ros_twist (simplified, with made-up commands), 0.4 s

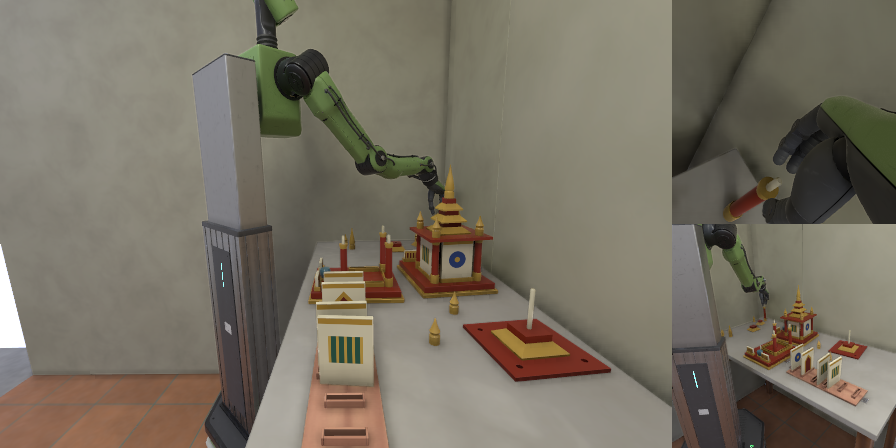R 676 -274 148, 0 0 -100, 96 -28 0, 34, tips 15 23 124, 24 71 126, 6 72 125, -10 40 66. Base. Camera -536 -907 354, 68 71 -19, 72 -69 -3

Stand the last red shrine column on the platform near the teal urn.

twist: {linear: {x: 0.001, y: -0.001, z: -0.082}, angular: {x: 0.01, y: 0.00, z: 0.02}}
gripper: {position: 0.034}
thumb: {thumb_x: 0.000, thumb_y: 0.000, thumb_z: 0.000}
index: {index_x: 0.000, index_y: 0.000, index_z: 0.000}
middle: {middle_x: 0.000, middle_y: 0.000, middle_z: 0.000}
ring: {ring_x: 0.000, ring_y: 0.000, ring_z: 0.000}
cmd_vel: {linear: {x: 0.000, y: 0.000}, angular: {z: 0.000}}
